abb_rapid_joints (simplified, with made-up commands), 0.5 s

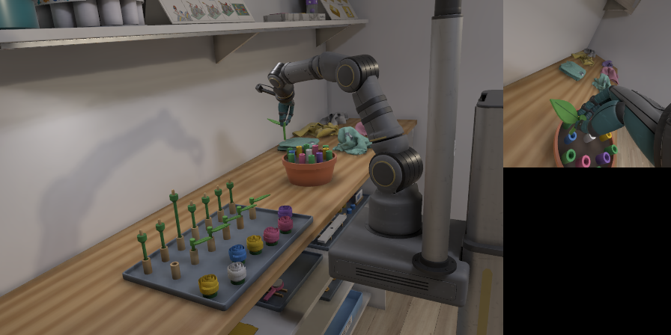R joints 20 19 -3 79 -35 59 87, 513 -278 226, 26 -3 -97, -5 -100 2, 8, tips 13 28 105, 20 48 106, 6 49 105. Torso joints 538. Base. Camera -167 1029 524, 51 -81 -30, -85 -51 -8
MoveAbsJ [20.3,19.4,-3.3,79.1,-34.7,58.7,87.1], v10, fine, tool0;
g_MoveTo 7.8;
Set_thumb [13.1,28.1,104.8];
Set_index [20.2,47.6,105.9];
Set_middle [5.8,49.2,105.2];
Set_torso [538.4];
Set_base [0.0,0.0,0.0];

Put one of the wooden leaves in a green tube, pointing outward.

MoveAbsJ [21.6,29.1,-6.4,69.5,-34.7,62.0,92.2], v100, fine, tool0;
g_MoveTo 0.0;
Set_thumb [13.8,34.0,103.0];
Set_index [19.9,45.0,105.1];
Set_middle [5.3,46.4,103.8];
Set_base [0.0,0.1,0.0];
